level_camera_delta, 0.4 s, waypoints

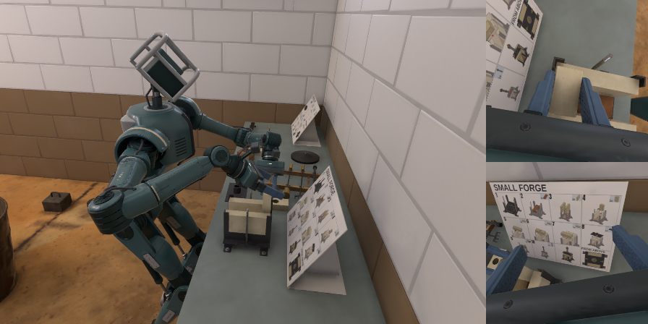R 104 478 821, 82 54 21, 25 0 -97, 110. L 108 610 992, -8 76 -64, -99 -1 12, 31. Base. Camera 826, 1 44 90, 100 -2 0

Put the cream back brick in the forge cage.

R500500500 L500541500500500500469 B500500500
